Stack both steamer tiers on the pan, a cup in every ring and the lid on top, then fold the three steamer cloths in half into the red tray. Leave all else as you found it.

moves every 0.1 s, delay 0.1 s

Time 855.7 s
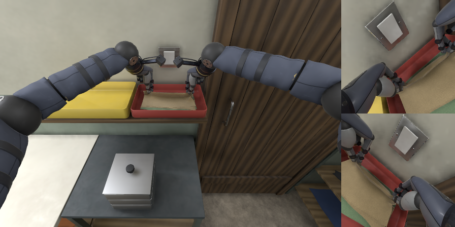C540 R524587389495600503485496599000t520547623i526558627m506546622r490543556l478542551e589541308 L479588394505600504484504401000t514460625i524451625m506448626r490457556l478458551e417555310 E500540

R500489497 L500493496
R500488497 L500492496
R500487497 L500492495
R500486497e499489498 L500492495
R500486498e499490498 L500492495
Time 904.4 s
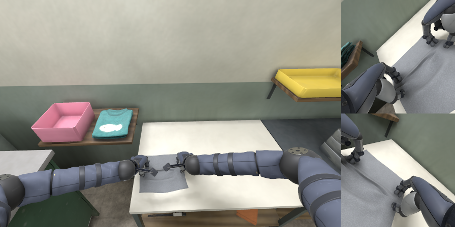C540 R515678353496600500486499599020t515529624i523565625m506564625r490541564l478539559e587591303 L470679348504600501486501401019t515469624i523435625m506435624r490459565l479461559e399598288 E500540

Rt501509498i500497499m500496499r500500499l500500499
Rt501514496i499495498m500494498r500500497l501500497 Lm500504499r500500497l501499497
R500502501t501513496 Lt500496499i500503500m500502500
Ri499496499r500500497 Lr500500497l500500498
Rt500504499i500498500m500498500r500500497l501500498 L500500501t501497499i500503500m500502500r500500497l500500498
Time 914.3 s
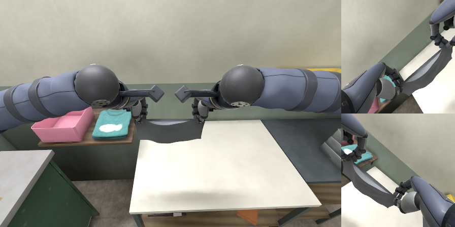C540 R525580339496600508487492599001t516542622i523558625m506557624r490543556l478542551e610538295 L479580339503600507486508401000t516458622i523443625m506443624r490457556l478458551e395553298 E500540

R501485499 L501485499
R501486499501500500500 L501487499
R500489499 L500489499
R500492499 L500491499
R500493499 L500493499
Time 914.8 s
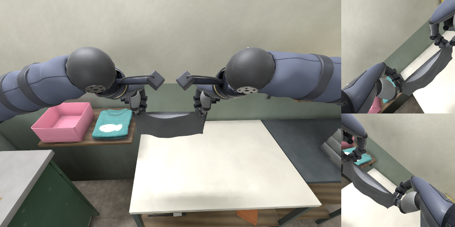C540 R525574338496600509487491599001t516542622i523558625m506557624r490543556l478542551e610535294 L479574338503600508486509401000t516458622i523443625m506443624r490457556l478458551e396550299 E500540

hold
hold
hold
B500500498
B500500494
B500500487
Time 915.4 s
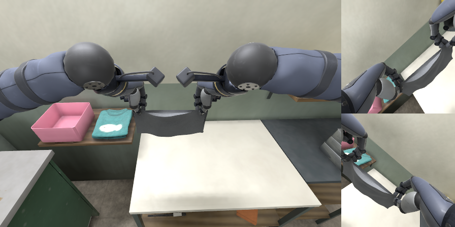C540 R525573338496600509487491599001t516542622i523558625m506557624r490543556l478542551e611535293 L479573338503600508486508401000t516458622i523443625m506443624r490457556l478458551e397550299 E500540

R501500500 B500500480
R502500500 L502500500 B500500473
B500500466
B500500460
L501499500501501501500 B500500454
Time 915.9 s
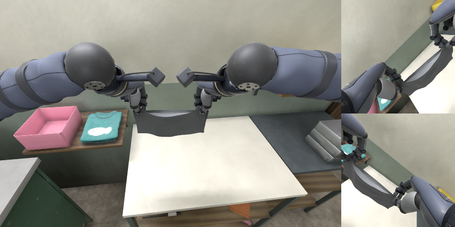C540 R526573338496600509487491599001t516542622i523558625m506557624r490543556l478542551e612535292 L479573338503600508486508401000t516458622i523443625m506443624r490457556l478458551e398550301 E500540

R501499499 B500500449
L501500499500500500500 B500500444
B500500439
R501500500 B500500434
B500500430
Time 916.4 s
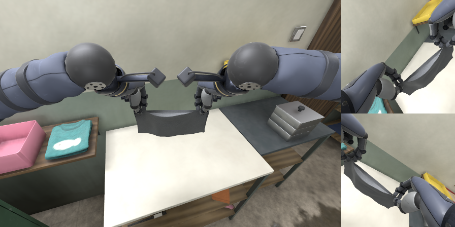C540 R526573338496600509487491599001t515542622i523558625m506557624r490543556l478542551e613535290 L479573338503600508486509401000t516458622i523443625m506444624r490457556l478458551e399550302 E500540

B500500427
B500500424
L500499500 B500500421
R501500499 B500500419
B500500418
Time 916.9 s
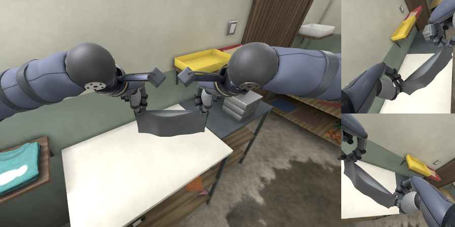C540 R526573338496600509487491599001t515542622i523558625m506557624r490543556l478542551e613535290 L479573338503600508486509401000t517458622i523443625m506444624r490457556l478458551e400550302 E500540

B500500417
B500500417
L500500499 B500500417
B500500418
B500500419
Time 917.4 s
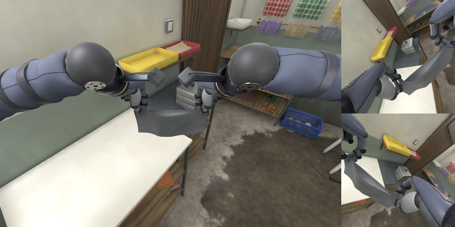C540 R526573338496600509487491599001t515542622i523558625m506557624r490543556l478542551e613535290 L479573338503600508486509401000t517458622i523443625m506444624r490457556l478458551e400550302 E500540

B500500421
B500500424
B500500427
B500500431
B500500435
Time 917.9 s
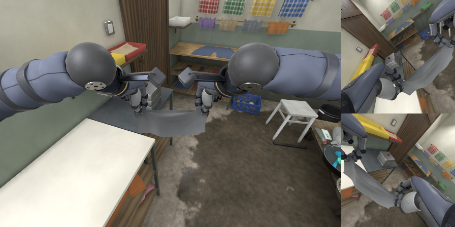C540 R526573338496600509487491599001t514542622i523558625m506557624r490543556l478542551e611535293 L479573338503600508486509401000t517458622i523443625m506444624r490457556l478458551e397550299 E500540

B500500439
B500500444
R499499500 B500500450
B500500456
L498500499 B500500462
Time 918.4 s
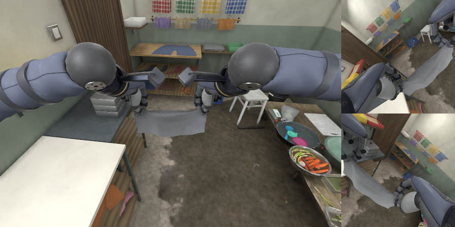C540 R526573338496600509487491599001t514542622i523558625m506557624r490543556l478542551e612535291 L479573338503600508486509401000t517458622i523443625m506444624r490457556l478458551e398550301 E500540

B500500468
R499500500 B500500474
B500500481
R499500500 B500500488
L498500500 B500500494
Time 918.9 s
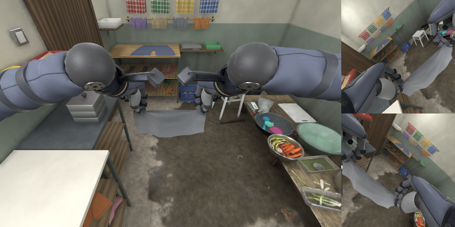C540 R526573338496600509487491599001t514542622i523558625m506557624r490543556l478542551e610535293 L479573338503600509486509401000t517458622i523443625m506444624r490457556l478458551e396550299 E500540

hold
R499500499
hold
hold
hold
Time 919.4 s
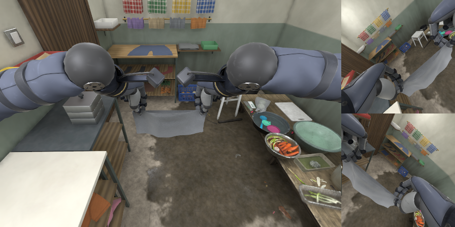C540 R525573338496600509487491599001t514542622i523558625m506557624r490543556l478542551e610535294 L479573338503600509486509401000t517458622i523443625m506444624r490457556l478458551e396550299 E500540

hold
hold
B504500500
B510500500
B516500501
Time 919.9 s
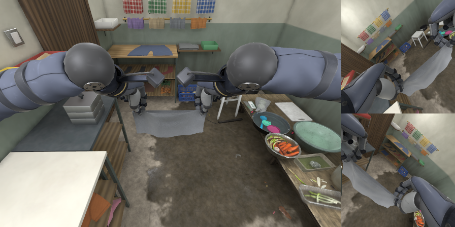C540 R525572338496600509487491599001t514542622i523558625m506557624r490543556l478542551e610535295 L479573338503600509486509401000t517458622i523443625m506444624r490457556l478458551e396550300 E500540

B522500502
B528500502
B533500502
B538500503
B543500503
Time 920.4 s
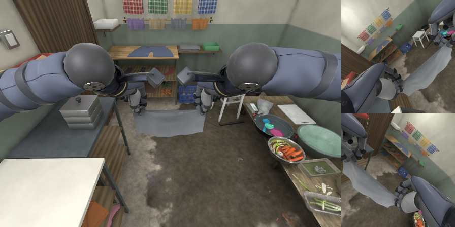C540 R525573338496600509487491599001t514542622i523558625m506557624r490543556l478542551e610535296 L479573338503600509486509401000t517458622i523443625m506444624r490457556l478458551e396550301 E500540

B548500503
B553500504
B557500504
B560500504
B562500505
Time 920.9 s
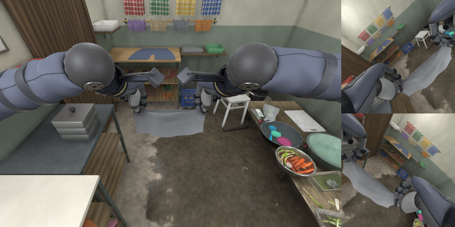C540 R525573338496600509487491599001t514542622i523558625m506557624r490543556l478542551e610535294 L479573338503600509486509401000t517458622i523443625m506444624r490457556l478458551e396550299 E500540

B565500505
B568500505
B569501505
B570501505
B571500503
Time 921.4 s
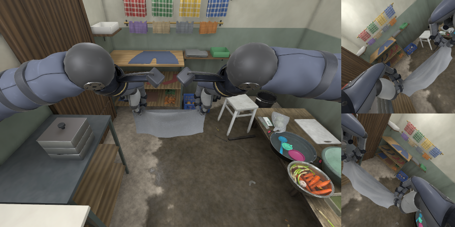C540 R525573338496600509487491599001t514542622i523558625m506557624r490543556l478542551e610535298 L479573338503600509486509401000t517458622i523443625m506444624r490457556l478458551e396550303 E500540

B571500503
B570500505
B569500505
B568500505
B566500505
